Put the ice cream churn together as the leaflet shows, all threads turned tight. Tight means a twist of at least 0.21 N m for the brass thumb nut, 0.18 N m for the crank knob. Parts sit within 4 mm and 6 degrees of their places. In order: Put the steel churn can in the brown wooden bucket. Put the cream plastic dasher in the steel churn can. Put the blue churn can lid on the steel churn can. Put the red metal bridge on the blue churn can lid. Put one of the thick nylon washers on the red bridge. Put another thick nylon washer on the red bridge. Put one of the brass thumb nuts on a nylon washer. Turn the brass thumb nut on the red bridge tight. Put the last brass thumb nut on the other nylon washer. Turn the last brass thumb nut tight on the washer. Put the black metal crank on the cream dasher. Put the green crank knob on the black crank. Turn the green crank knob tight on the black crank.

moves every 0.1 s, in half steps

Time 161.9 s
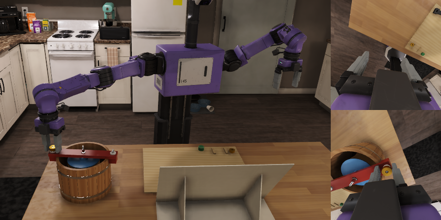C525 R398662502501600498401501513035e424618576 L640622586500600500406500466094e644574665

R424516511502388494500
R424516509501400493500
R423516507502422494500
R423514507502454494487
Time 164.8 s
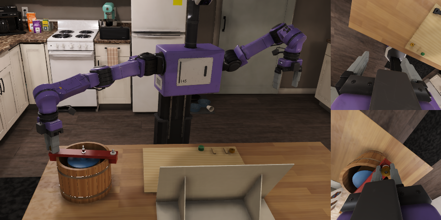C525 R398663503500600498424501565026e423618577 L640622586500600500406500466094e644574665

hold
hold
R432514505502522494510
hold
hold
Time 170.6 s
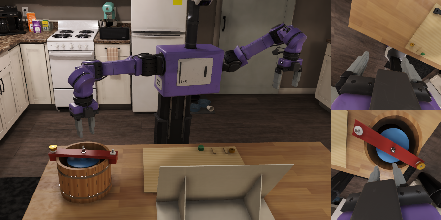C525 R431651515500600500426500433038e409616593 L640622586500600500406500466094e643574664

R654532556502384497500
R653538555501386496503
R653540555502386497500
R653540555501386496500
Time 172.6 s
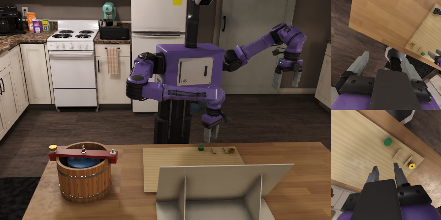C525 R560681563500600502563499578044e467622560 L640622586500600500406500466094e644574664

R632534549498400496500
R613530541498416496500
R583522530500436497500
R555516521500456497500
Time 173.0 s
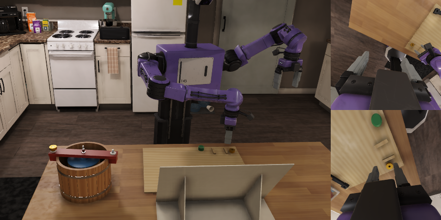C525 R580686571500600502515498599044e488622562 L640622586500600500406500466094e644574664

R530510511500474497500
hold
hold
hold
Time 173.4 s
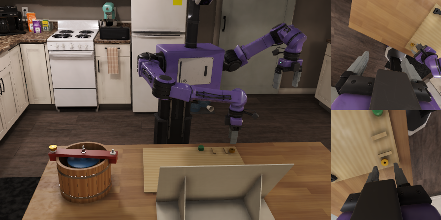C525 R584686573501600501504499600044e493622563 L640622586500600500406500466094e644574664

hold
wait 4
R494504495
R493504492
hold
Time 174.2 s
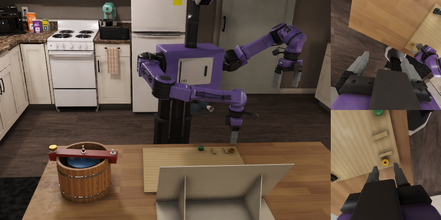C525 R584687572501600501504499600044e492622563 L640622586500600500406500466094e644574664

hold
hold
R496506499
R497518498e564512525
R498532496
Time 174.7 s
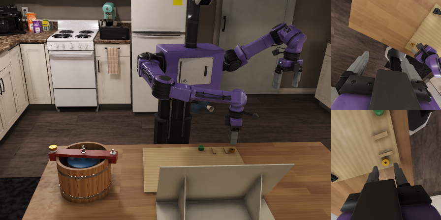C525 R584687572501600501504499600044e492623563 L640622586500600500406500466094e644574664

R501550496
R501562496
R500564497
R498556499
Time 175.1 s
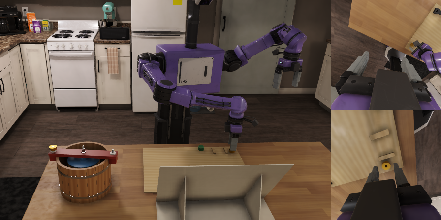C525 R585696571501600502504498600044e494628565 L640622586500600500406500466094e644574664

R497542498
R497530498
hold
hold
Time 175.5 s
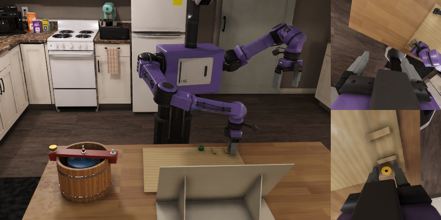C525 R586701571501600501504498600044e495631565 L640622586500600500406500466094e644574664

R494504498
R493504499500500500479
hold
hold
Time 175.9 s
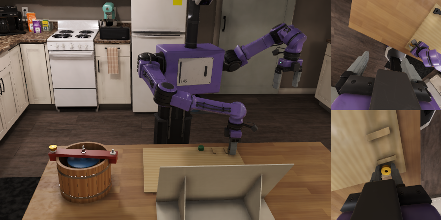C525 R585702571501600501504499600026e495631565 L640622586500600500406500466094e644574664

R494504498501500498495
hold
hold
hold
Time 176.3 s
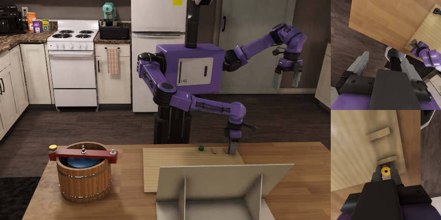C525 R585702571501600502504498600026e494631565 L640622586500600500406500466094e644574664

R492484497499500502504
R483466492499498502500
R457448476499490502500
R426442459499484502500
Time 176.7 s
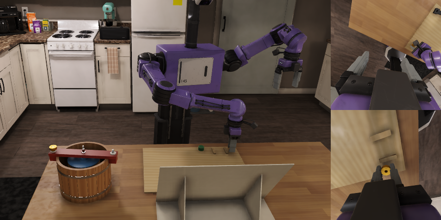C525 R584697570501600501503499600025e492628564 L640622586500600500406500466094e644574664

R391444441500476500500
R368450428500470500500
R356454421502468501500
R353456419502466501500e425458494
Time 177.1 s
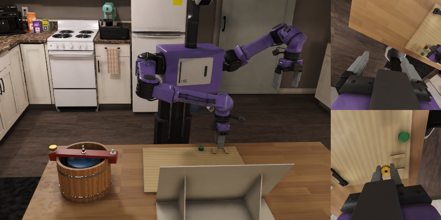C525 R564687560502600500487500599025e472620560 L640622586500600500406500466094e644574664

R353456419502466501500e426458503
R351456420502466501500e430462508
R351456420500466503500
R351456420500466503500
